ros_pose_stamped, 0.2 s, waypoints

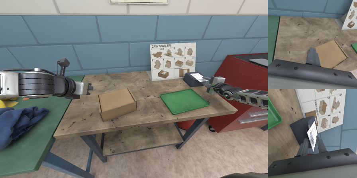R 536 -648 79, 95 -19 -24, 24 -2 97, 29. L 503 109 173, 69 -32 -65, -43 -91 0, 0. Base. Head -13 39. Camera 123 -20 446, 75 -18 -63, -23 -97 0
right_pose: {position: {x: 0.5356, y: -0.6475, z: 0.0793}, orientation: {x: 0.601, y: 0.508, z: 0.386, w: 0.482}}
right_gripper: {position: 0.0289}
left_pose: {position: {x: 0.5035, y: 0.1087, z: 0.1727}, orientation: {x: 0.885, y: -0.197, z: 0.411, w: 0.092}}
left_gripper: {position: 0.0000}
base: {forward: 0.0000, left: 0.0000, turn_left: 0.000}
head: {pan: -0.235, tilt: 0.688}

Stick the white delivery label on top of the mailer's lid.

right_pose: {position: {x: 0.5351, y: -0.6479, z: 0.0794}, orientation: {x: 0.601, y: 0.507, z: 0.386, w: 0.482}}
right_gripper: {position: 0.0064}
left_pose: {position: {x: 0.5031, y: 0.1084, z: 0.1728}, orientation: {x: 0.885, y: -0.198, z: 0.411, w: 0.092}}
base: {forward: -0.0001, left: 0.0000, turn_left: 0.001}
head: {pan: -0.233, tilt: 0.687}
